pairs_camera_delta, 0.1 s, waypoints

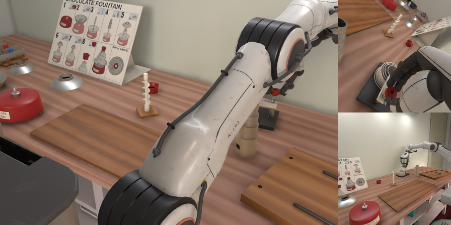R 324 -74 996, -3 85 52, -93 -22 31, 21, tips 21 44 176, 33 86 178, 9 86 178, -14 61 79, -31 59 72. Base. Camera 553, 0 -87 -50

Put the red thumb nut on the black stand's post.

position x=+0 y=+4 z=+0 rotation rx=-0.2 ry=+0.2 rz=-0.4 grip=-16 thumb thumb_x=+0 thumb_y=+12 thumb_z=-3 index index_x=-1 index_y=-6 index_z=-2 middle middle_x=+0 middle_y=-7 middle_z=-2 ring ring_x=+0 ring_y=+0 ring_z=+0 little little_x=+1 little_y=+0 little_z=+1 | base forward=+0 left=+0 turn_left=+0.0
